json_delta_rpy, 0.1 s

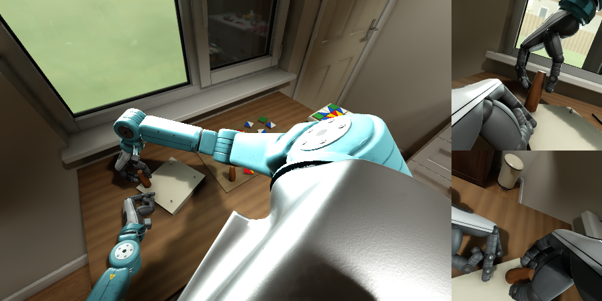R 547 -216 864, -25 -17 -95, 77 56 -30, 35, tips 15 22 124, 21 72 125, 4 72 125. L 498 -198 811, 13 -88 -46, -99 -6 -16, 0, tips 21 -44 80, 17 -48 124, 6 -43 74. Base. Head -57 47. Camera 102 -67 1384, 37 -58 -73, -84 -54 0

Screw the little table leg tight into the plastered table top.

{"right": {"position": {"x": -0.1, "y": -0.3, "z": 0.0}, "rotation": {"roll": 0.0, "pitch": -0.3, "yaw": 12.3}, "grip": 0.37}}
